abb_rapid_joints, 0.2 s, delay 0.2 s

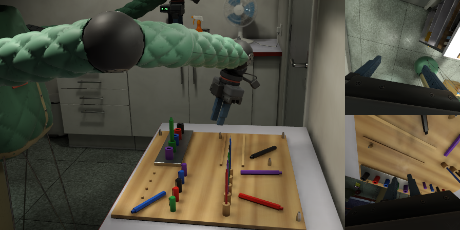R joints 103 19 -108 89 -63 86 28, 763 43 133, -28 -5 -96, 57 -81 -13, 27. L joints -13 85 40 109 94 -117 17, 538 692 320, 0 0 -100, 0 -100 0, 110. Torso joints 607. Base. Camera 842 -1095 555, -18 92 -34, 98 18 -4
T_ROB_R: MoveAbsJ [103.0,18.9,-107.9,88.5,-63.5,86.1,28.2], vmax, fine, tool0;
T_ROB_R: g_MoveTo 26.8;
T_ROB_L: MoveAbsJ [-13.1,85.0,40.0,108.7,93.7,-116.6,17.3], vmax, fine, tool0;
T_ROB_L: g_MoveTo 110.0;
Set_torso [606.9];
Set_base [0.0,0.0,0.0];

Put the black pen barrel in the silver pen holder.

T_ROB_R: MoveAbsJ [99.9,23.4,-106.1,89.1,-80.2,65.4,21.4], vmax, fine, tool0;
T_ROB_L: MoveAbsJ [-13.1,84.9,40.0,108.8,93.7,-116.6,17.3], vmax, fine, tool0;
Set_base [0.0,-0.1,0.0];
